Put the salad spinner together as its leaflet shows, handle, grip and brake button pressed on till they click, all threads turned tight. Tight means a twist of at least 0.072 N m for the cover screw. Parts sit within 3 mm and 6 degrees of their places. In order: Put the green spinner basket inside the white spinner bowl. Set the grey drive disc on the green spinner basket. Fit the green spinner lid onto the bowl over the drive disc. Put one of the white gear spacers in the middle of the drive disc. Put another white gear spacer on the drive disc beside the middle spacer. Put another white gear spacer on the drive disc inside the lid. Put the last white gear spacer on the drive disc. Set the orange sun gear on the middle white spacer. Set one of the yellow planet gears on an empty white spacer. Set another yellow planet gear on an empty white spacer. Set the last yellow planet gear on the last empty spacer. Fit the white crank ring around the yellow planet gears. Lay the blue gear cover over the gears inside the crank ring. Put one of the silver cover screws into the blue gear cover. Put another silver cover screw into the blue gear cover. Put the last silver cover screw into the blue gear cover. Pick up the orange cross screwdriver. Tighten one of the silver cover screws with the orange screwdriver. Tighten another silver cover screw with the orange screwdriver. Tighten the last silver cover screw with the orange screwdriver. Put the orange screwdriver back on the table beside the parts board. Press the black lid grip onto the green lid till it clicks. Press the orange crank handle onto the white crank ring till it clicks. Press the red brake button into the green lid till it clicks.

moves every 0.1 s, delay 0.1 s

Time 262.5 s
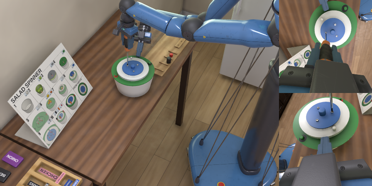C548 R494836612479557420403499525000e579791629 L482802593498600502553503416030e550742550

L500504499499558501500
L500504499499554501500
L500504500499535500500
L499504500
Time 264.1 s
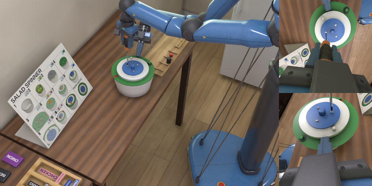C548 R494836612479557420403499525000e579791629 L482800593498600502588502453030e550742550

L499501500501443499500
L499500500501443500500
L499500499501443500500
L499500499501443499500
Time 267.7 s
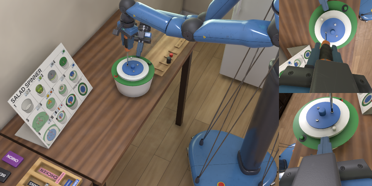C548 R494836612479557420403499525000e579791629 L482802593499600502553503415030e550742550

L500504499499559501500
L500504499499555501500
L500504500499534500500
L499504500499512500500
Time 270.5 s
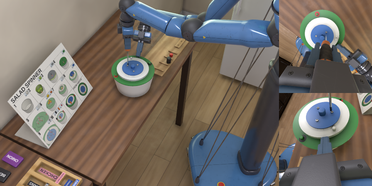C548 R494836612479557420403499525000e579791629 L482800592499600500469500595030e550742550

L500501500501443500500
L500500501501443499500
L500500501501447499500
L499504501501467500500
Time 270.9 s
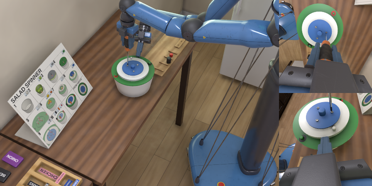C548 R494836612479557420403499525000e579791629 L482800592499600500408499539030e551742550

L499508500500492500500
L499506500499522500500
L499504500499546500500
L499504500499557500500
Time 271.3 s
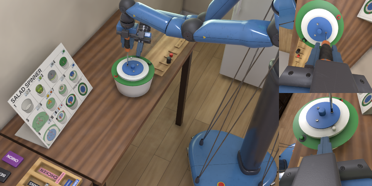C548 R494836612479557420403499525000e579791629 L482802592498600500410498543030e551742550

L498504500499558500500
L498504500499558500500
L499504500499559500500
L499504501499559500500
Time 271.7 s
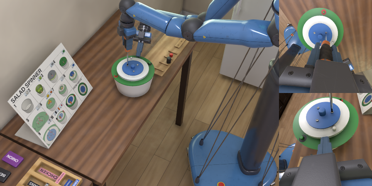C548 R494836612479557420403499525000e579791629 L482802592498600501474499597030e551742550

L499504501498559500500
L499504501499559500500
L499504501499558500500
L500504501499558500500
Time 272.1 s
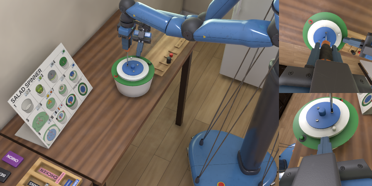C548 R494836612479557420403499525000e579791629 L481802592498600501558500582030e550742550

L500504501499559501500
L500504501499559500500
L500504501498559500500
L500504501498558501500
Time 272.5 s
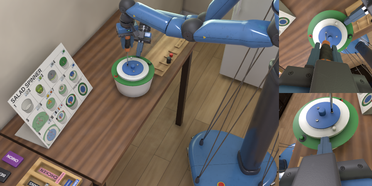C548 R494836612479557420403499525000e579791629 L481802593498600502600502508030e550741550

L501504500499558501500
L500504500499559500500
L500504500499559500500
L500504500499559500500
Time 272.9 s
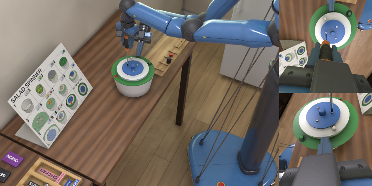C548 R494836612479557420403499525000e579791629 L482802593498600502578503437030e550742550

L500504500499559501500
L500504499499558501500
L500504499499554500500
L500504500499534500500
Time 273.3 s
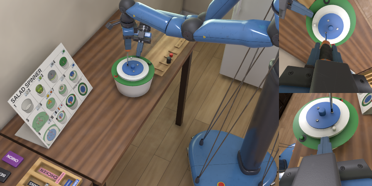C548 R494836612479557420403499525000e579791629 L482802593499600502492502400030e550742550

L500504500500513500500
hold
L499504500
hold
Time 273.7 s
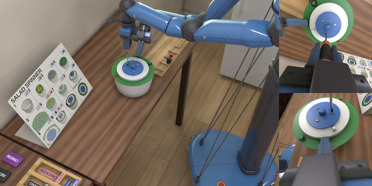C548 R494836612479557420403499525000e579791629 L482802593499600502472501404030e551742550

hold
L499499500500497500500
L499496500500491499500
L499496501500473499500
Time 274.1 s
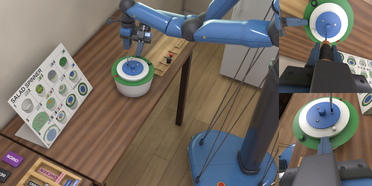C548 R494836612479557420403499525000e579791629 L482802593499600502475502403030e551743550

L498498501500454499500
L498500501501445499500
L498499501501443500500
L499501500500443499500
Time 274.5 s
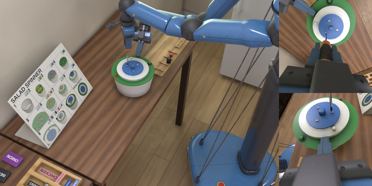C548 R494836612479557420403499525000e579791629 L482801593499600502543503410030e551742550

L498500500501443499500
L498500500501443500500
L499501500501444499500
L498500500501444499500
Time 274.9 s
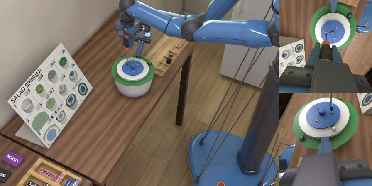C548 R494836612479557420403499525000e579791629 L482801593498600502596503474030e551743550

L498500499501443499500
L499500500501443499500
L499500500501443499500
L499500500501443499500
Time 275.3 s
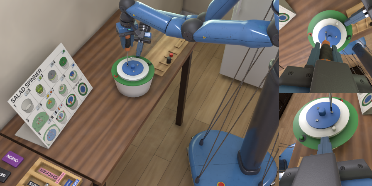C548 R494836612479557420403499525000e579791629 L481801593498600501588501547030e551742550

L499500499501443499500
L500500499501443499500
L500500499501443499500
L500501500500443499500
